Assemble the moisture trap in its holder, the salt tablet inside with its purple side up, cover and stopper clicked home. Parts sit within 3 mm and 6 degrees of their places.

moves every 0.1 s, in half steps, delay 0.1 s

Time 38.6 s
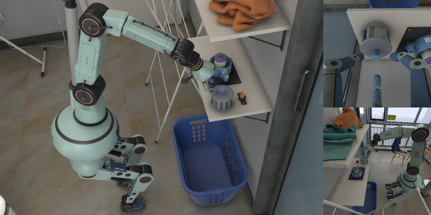C548 R534778530554584508529472592064t500460646i534520647m466520646e421700550

hold
hold
R510510500t500504500i496497500m504498500
R517520501
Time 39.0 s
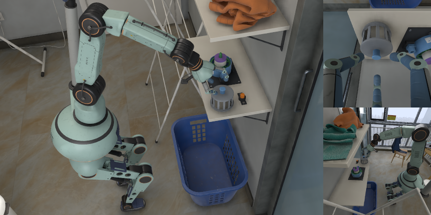C548 R534778530554584508529473592064t500460646i534520647m466520646e421700550

R520524501t500504500i496497500m504498500
R517522501t500504500i495498500m504497500
R513518500t500504500i495498500m504497500
R510516500t500504500i495498500
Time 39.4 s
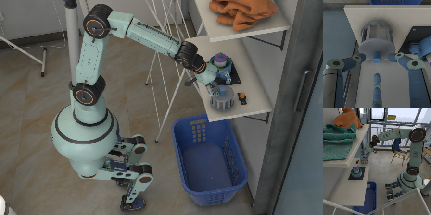C548 R538783530554584508529473592052t500465646i529517647m470517646e426702548

R509514502t500504500i496497500m504498500
R506514502t500504500i496497500m504498500
R504512501t500504500i496497500m504498500
R503508500t500504500i495498500m504498500
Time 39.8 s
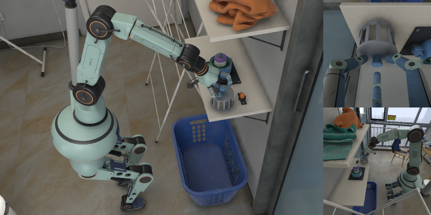C548 R540786531554584508529473592042t500470646i524514647m475515646e428702548

R503506500t500504500i495498500m504498500
Rt500503501i495498500m504498500
R502506501t500503501i496497500m504498500
Rt500503501i500499500m504498500
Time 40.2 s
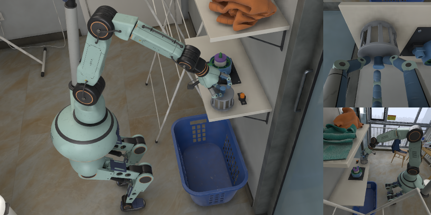C548 R540787530554584507529473592031t500476646i519512647m479512646e428703548

Rt500504500m504498500
R502506501502500501500t500504500m504498500
Rt500504500m501499500
R500506500t500504501m499500500
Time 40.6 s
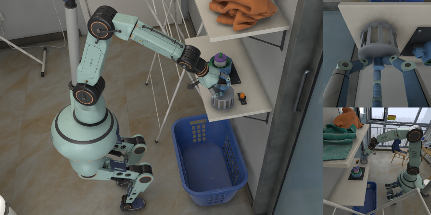C548 R540787531554584508529473592025t500481646i518511647m482511647e429703548

Rt500504501
Rt500504500
Rt500505500
Rt500503498i496496498m506497497
R502502501t500506497i491493496m512494495
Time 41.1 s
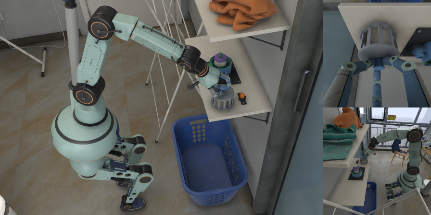C548 R540788531554584508529473592022t500487647i518513646m481511647e429703548

R502484504t500509495i486489493m516491493
R500462513503500500500t500509495i487490493m514492493
R498442532506502499500t500506497i491494496m508496497
R496432553510504498500
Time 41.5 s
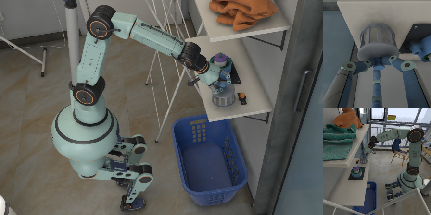C548 R540781534554584509530471591020t500486646i518510646m484509646e426702549

R498428573512504497500i490495496
R498430583515504497500t500507496i489495495m508496496
R498436586517504498500t500508496i488494494m510495495
R497442590516504500500t500509495i487493493m511494494
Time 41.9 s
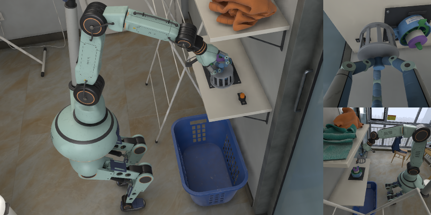C548 R540766551556581516532461586020t500486646i517511646m483509646e420700552

R499456591511504499500t500510495i486492493m512494494
R501476588507502498500
R502498584500498497500
R503518577493496497500t500509496
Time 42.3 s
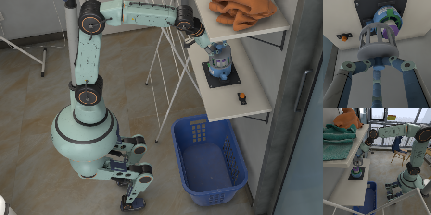C548 R540760570557580518533457584019t500486646i517511646m484509646e418699553

R503534567484494497500t500506498i490495496m508497497
R503544551481494498500
R502540532483494499500
R501528518487494500500i490494495
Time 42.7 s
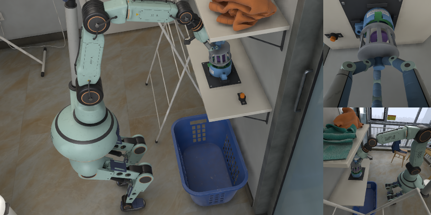C548 R541768581558581510529468590020t500486646i518511646m483510646e421700555

R501514508493496499500
hold
hold
hold
hold
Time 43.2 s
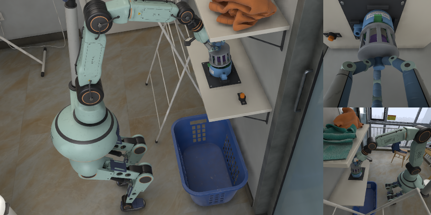C548 R541770582558581509527471592020t500486646i518511646m483510646e422701555

R507504498503500505500
R512508497507500511500
R514510498504500511500
R510510500500500510500
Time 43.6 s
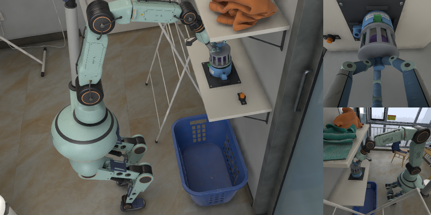C548 R543771582553584511529470591020t500486646i518511646m483510646e426702556

R506508502499500507500
R504508501499500504500
hold
hold
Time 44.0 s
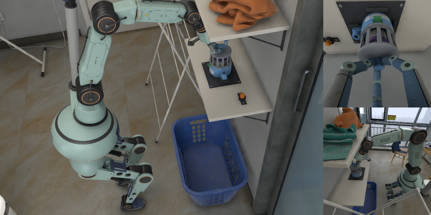C548 R544773582550586510530472591020t500486646i518511646m483510646e429703557

hold
R502506501t501507496i489495495m507496497
R504512501
R504518501
R506522499t501506497i489493494m509494496
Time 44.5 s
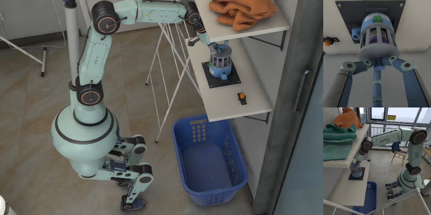C548 R544774582550586511530471591020t500487645i517512646m483510646e429703557

R507528501500500503500t501507497i488492494m511493495
R509532502t501507497i487490493m513492493
R509534502t500507497i488490494
Ri489489495m514491493
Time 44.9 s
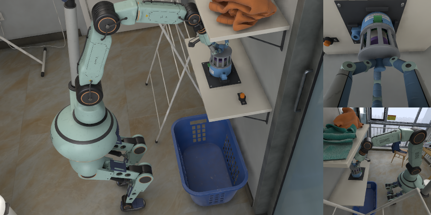C548 R544775582551586511530471591019t500489644i516514645m482511646e430704557

R506524502i489489495
R504516501
R502508501
R500500500
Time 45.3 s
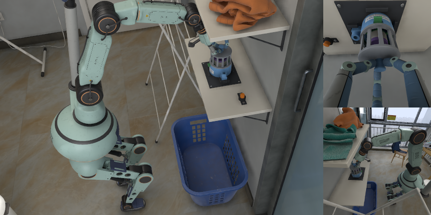C548 R544775582550586511530471591019t500489644i516513645m483511646e430703557

R498496499
R497492497m513493494
R498490499t500507497i489493496m510495496
R500490500t500507497i490494496m508496497
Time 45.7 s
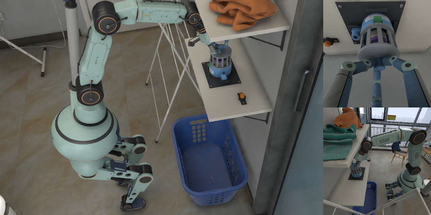C548 R544774582549586511530472591019t500487645i518511646m483509646e429703557

Rt500508496i489494495m509495496
Rt500510495i487493494m511494494
Rm512494494
hold
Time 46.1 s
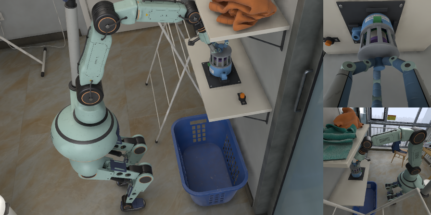C548 R544773582549586511530472591020t500487645i517512646m483509646e429703557

Ri487492493
R500502500
R500508500
Rt500508496i489494495m509495496
R500506500t500507497i491494496m508496497
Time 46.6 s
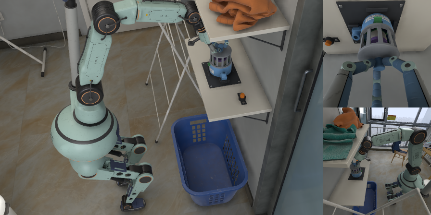C548 R543773582550586511530471591019t500487645i517512646m483509646e429703557

Rt500508496i489493495m509495496
Rt500509495i488492494m511494495
Rt500508496i490494495m509495496
Rt500502499i497498499m503498499
R502502501t500499500i501501500m499501500
R500502500t500496500i503501500m497502500
R500500500500500497500t500495500i504502500m495503500
R497496500499500494500t500485501i510505500m491505500
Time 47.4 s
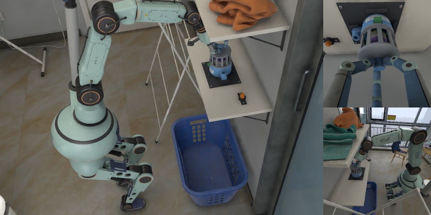C548 R543773582550586511530471591026t500484645i520513646m480511646e428703556

R494492498502500491500t500485501i510504500m494504500
R487484494502500488500t500491501i505501501m497502500
R483474489503500487500i499498500
R484472482503500487500i497498500
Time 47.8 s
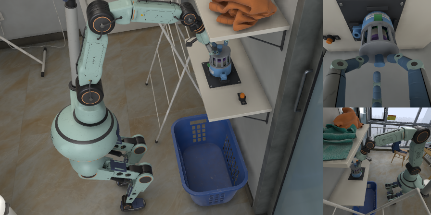C548 R541770581557581512527468591044t500471646i527516647m475514647e422701555

R488476470503500490500
R501490454503500497500
R512504440502498504500
R528522427501498511500
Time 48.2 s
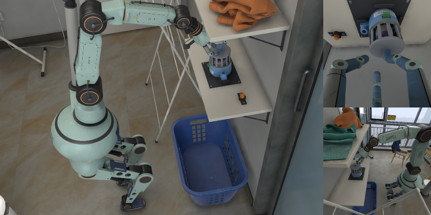C548 R540767573560579513526465590042t500471647i525515646m475514647e418699554

R539536419501498518500
R549546419500498523500
R553552422498498524500
R553554424497498526500
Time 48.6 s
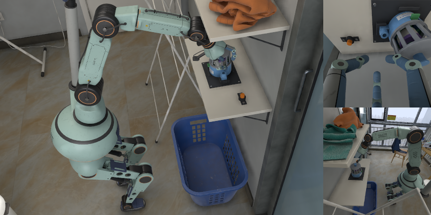C548 R550776554545588515530469590042t500471647i525515646m475514647e436706551

R553552427497498526500
R551550433498498524500
R545546444500498523500
R534534458499498517500
